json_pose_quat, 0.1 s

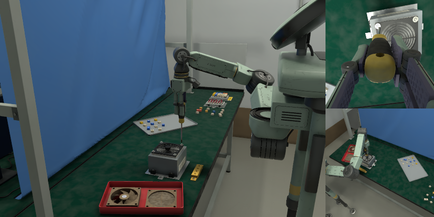R 600 -235 279, 0 0 -100, 19 98 0, 30. Base. Camera 240 1002 712, 32 -89 -31, -94 -34 -2
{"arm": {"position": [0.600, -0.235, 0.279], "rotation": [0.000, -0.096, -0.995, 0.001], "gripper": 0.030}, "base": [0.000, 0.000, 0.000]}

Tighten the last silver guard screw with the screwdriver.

{"arm": {"position": [0.600, -0.239, 0.276], "rotation": [0.000, 0.008, -1.000, 0.001], "gripper": 0.021}}
